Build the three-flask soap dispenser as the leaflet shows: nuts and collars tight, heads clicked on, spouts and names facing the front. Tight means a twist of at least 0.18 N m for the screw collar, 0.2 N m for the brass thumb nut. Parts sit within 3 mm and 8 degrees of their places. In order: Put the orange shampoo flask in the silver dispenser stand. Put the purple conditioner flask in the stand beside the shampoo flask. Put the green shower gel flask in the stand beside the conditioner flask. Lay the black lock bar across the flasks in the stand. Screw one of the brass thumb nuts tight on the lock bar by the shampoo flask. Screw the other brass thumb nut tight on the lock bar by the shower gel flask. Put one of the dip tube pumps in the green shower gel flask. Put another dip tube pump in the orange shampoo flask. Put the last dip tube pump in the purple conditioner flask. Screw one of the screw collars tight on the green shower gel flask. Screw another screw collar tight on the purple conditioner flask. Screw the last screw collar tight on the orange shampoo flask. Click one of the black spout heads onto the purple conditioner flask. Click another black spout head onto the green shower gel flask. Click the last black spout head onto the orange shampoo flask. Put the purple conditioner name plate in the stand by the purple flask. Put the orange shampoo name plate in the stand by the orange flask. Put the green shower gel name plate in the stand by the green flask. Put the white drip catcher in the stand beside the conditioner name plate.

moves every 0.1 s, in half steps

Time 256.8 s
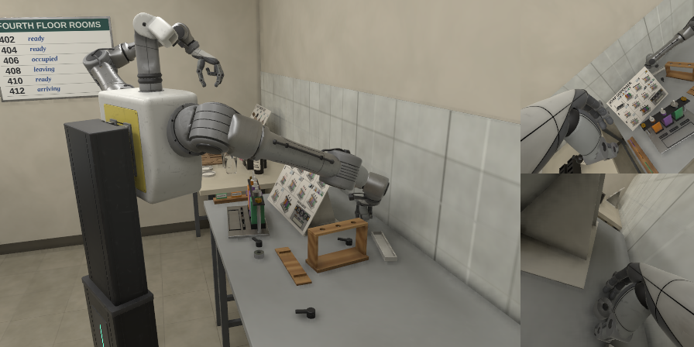C517 R596672620500600500502500600054t513515634i526588636m507582636r489543571e554586527 L447538693500600500401500489033t514474634i525425636m507425635r489456571e344515662

Rt501504500i500495500m500494500
Rt501504500i500494500m500494500
Rt501504500i500494500m500494500
Rt501504500i500493500m500494500
Rt501504500i500493500m500494500
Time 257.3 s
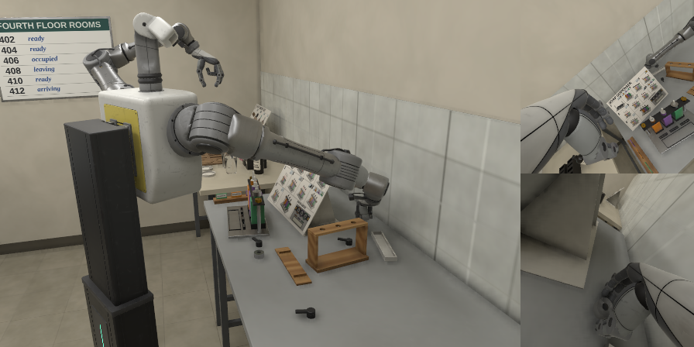C517 R596672620500600500502500600038t514521634i526579636m507572636r489543571e554586527 L447538693500600500401500489033t514474634i525425636m507425635r489456571e344515662

Rt501504500i500493499m500494499
Rt501504500i500493499m500494499
Rt500499500i500494500m500500499
hold
hold
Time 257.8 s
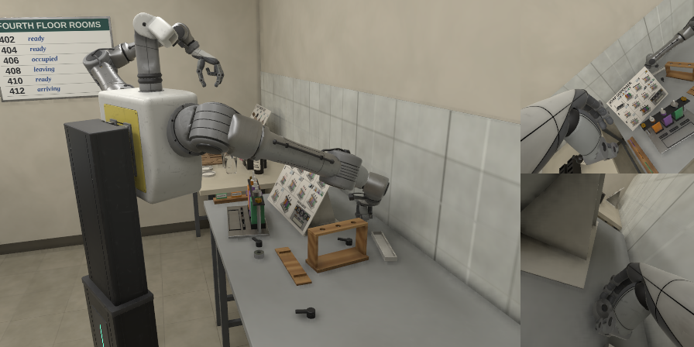C517 R596672620500600500502500600032t514521634i526569636m507569635r489543571e554586527 L447538693500600500401500489033t514474634i525425636m507425635r489456571e344515662

Rt501510499i499498499m500495499r500500499
Rt502517497i499496498m500493498r500500497
Rt501512498i499498499m500495499
Rt501512498i499495499m500494499r500500497
Rt501513498m499493498r500500497
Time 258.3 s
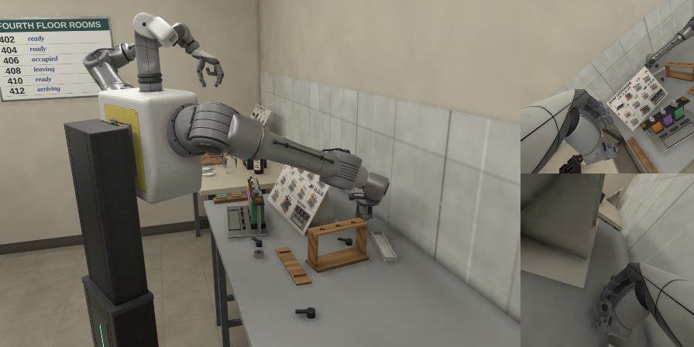C517 R596672620500600500502500600029t514524634i526570636m507569635r489543568e554586527 L447538693500600500401500489033t514474634i525425636m507425635r489456571e344515662

Rt501514497i499493498m499492497r500500497
Rt501514497r500500497
Rt501514497r500501497
Rt501515497r500501497
R497486497t501516497r500501497
